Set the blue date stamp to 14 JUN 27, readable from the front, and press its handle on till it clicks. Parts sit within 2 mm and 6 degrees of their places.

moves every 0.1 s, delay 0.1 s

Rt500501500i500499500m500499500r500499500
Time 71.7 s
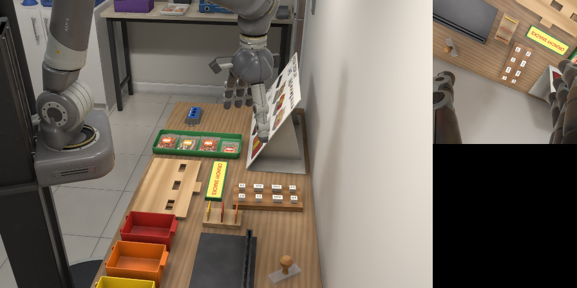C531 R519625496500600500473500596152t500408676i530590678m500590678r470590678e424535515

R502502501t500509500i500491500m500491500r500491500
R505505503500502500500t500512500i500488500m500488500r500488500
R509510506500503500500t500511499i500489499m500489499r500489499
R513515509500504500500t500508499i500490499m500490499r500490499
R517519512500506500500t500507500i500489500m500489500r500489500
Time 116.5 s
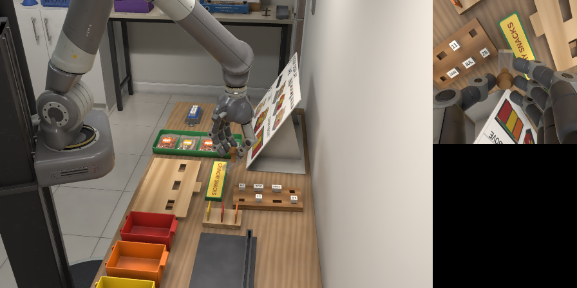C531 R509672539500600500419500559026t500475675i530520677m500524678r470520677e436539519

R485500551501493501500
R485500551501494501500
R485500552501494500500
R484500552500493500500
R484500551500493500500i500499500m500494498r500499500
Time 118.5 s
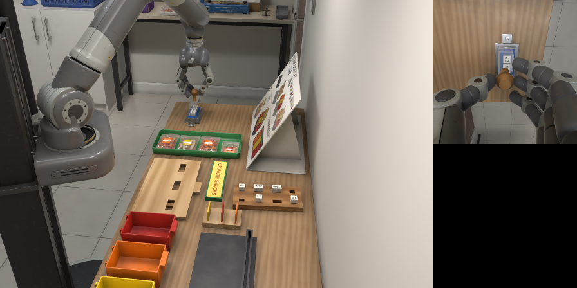C531 R477675647498600499401498515026t500474675i530519677m500523678r470519677e448558565

R499512505501499499500
hold
hold
hold
R500500500
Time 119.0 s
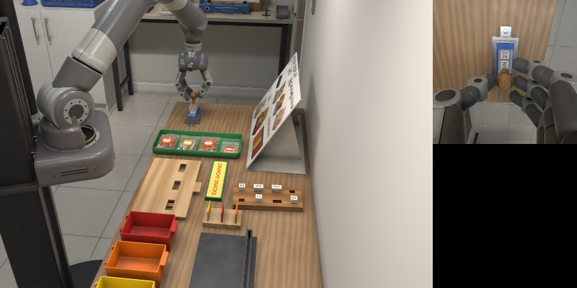C531 R476679650499600500401499513026t500474675i530519677m500523678r470519677e449562568

R500501500
R500502499500499500500
R500503499
R500504500
R500505500
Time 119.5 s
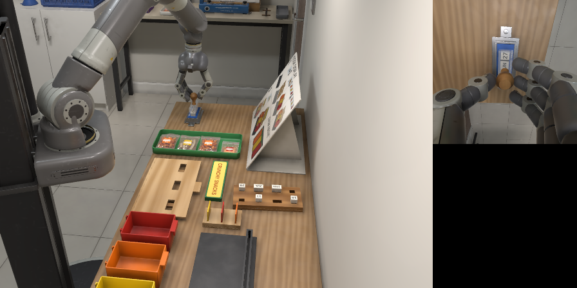C531 R476680650499600500401499512026t500474675i530519677m500523678r470519677e449562568

R500505499
R500505499
R500505500
R500506500
R500505500
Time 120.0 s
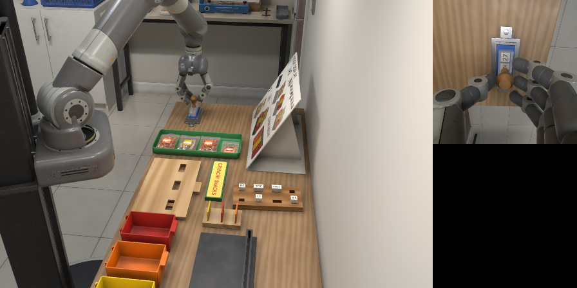C531 R476683649499600500401499513026t500474675i530519677m500523678r470519677e450563569

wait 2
Rt500502500m500495499
Rt500501500m500498500
Rt500499500i500501500m500501500r500501500
Rt500498500i500502500m500502500r500502500
Rt500497500i500504500m500503500r500504500
Rt500497500i500504500m500503500r500504500
Rt500498500i500505500r500505500
Ri500504501r500504501
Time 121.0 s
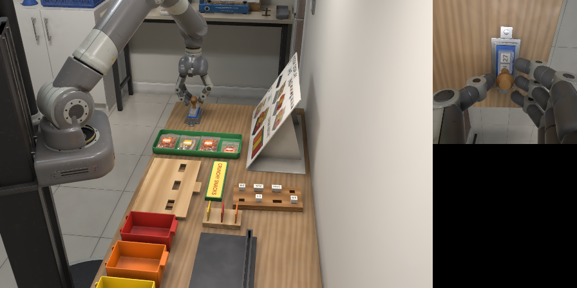C531 R476684649499600500401499512032t500472676i530522677m500526678r470522677e450564570

Ri500504501r500504501
R500499500
R500498500
R499494500
R499490500
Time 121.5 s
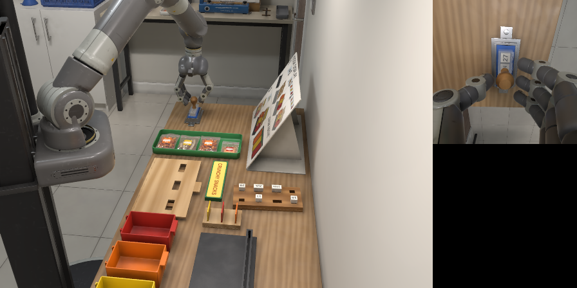C531 R476684650499600500401499512034t500471676i530527678m500528678r470527678e450564570

R499486500500500499500
R498485500
R493487501
R488491503
R486495504
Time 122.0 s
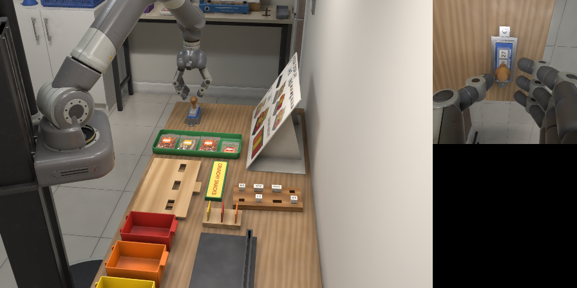C531 R475677650499600500401499512034t500471676i530527678m500528678r470527678e447560568

R486499502500500499500
R489502500
R493504500
R497505501
R499507500
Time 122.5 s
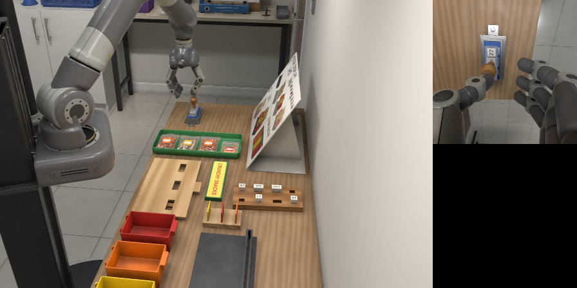C531 R468677651500600500401500513034t500471676i530527678m500528678r470527678e444559568

R500509500
R500509500t500499500
R500512500
R499515499
R499514499t500496502
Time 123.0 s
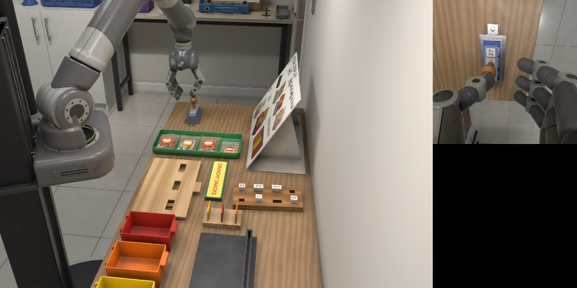C531 R468679651502600500401502513032t500473674i530527678m500528678r470527678e445559570

hold
Rt500495503
Rt500494504
R499512499t500490504i500505500m500504500r500505500
R499503499t500479504i500513500m500512500r500513500
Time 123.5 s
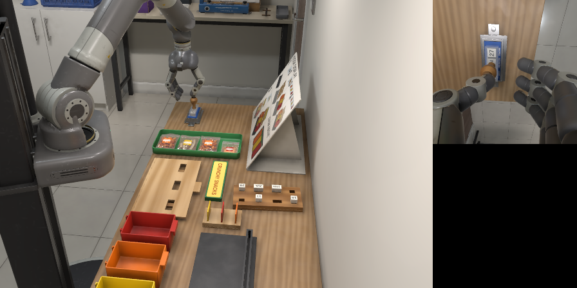C531 R468679651503600500401503513032t500473674i530527678m500528678r470527678e444559570

R499491499t500473503i500515500m500514500r500515500
R500475498t500473501i500511500r500511500
R499462496t500489499
R495458492t500502499
R493462489t500508499
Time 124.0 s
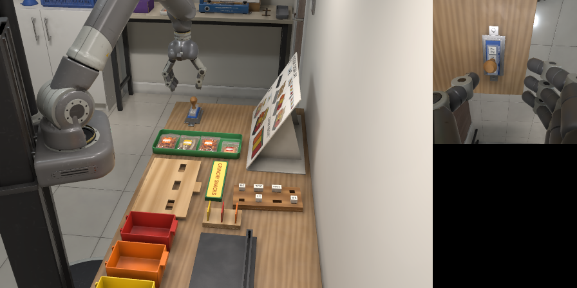C531 R467667650501600500401501512071t500447677i530542678m500542678r470542678e442555566

R493472488
R494483489
R496492494
hold
Rt500501500
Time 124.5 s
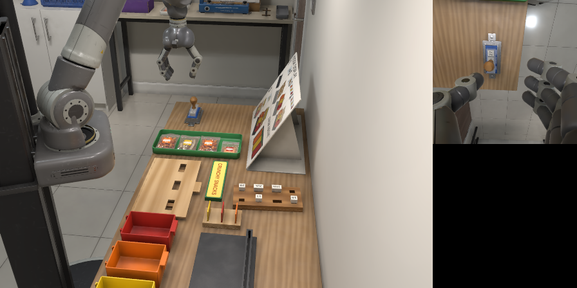C531 R464656645500600500401500513064t500454676i530542678m500542678r470542678e437548558

hold
hold
hold
hold
hold
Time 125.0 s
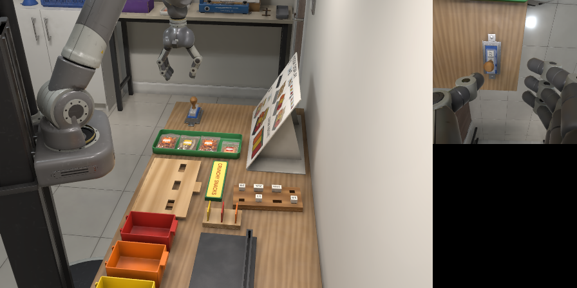C531 R464656645500600500401500513064t500455676i530542678m500542678r470542678e437548558

hold
hold
hold
hold
hold
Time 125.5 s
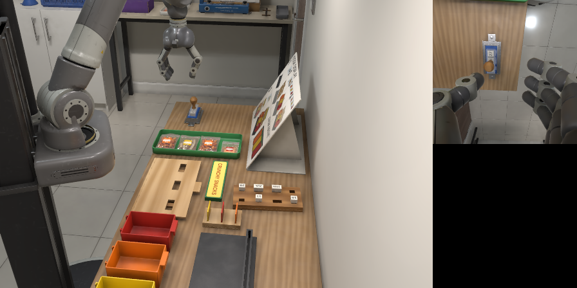C531 R464656645500600500401500513064t500455676i530542678m500542678r470542678e437548558

done
